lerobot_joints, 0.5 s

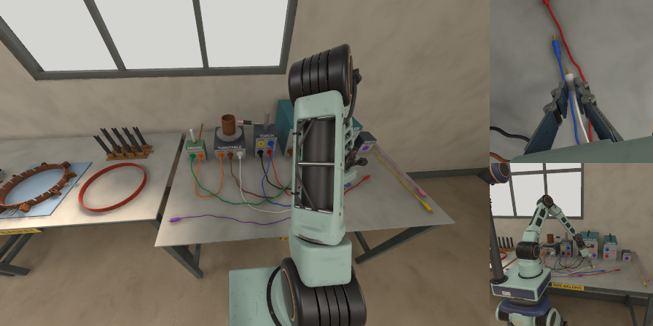R joints 0 41 -40 118 35 12 11, 420 -341 857, 12 -40 -91, -95 -30 1, 14. Torso joints 345. Base. Head -4 46. Camera 0 130 1482, 69 -5 -72, -7 -100 0
{"j1.pos": 0.0, "j2.pos": 40.6, "j3.pos": -39.5, "j4.pos": 118.0, "j5.pos": 35.1, "j6.pos": 12.2, "j7.pos": 11.2, "grip.pos": 10, "t1.pos": 344.7, "forward.pos": 0.0, "left.pos": 0.0, "turn_left.pos": 0.0, "pan.pos": -4.0, "tilt.pos": 46.0}

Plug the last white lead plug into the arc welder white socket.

{"j1.pos": 17.0, "j2.pos": 33.6, "j3.pos": -18.5, "j4.pos": 106.5, "j5.pos": 27.5, "j6.pos": 18.5, "j7.pos": -19.9, "grip.pos": 0, "t1.pos": 344.2, "forward.pos": 0.2, "left.pos": 0.0, "turn_left.pos": 0.0, "pan.pos": -3.9, "tilt.pos": 45.9}
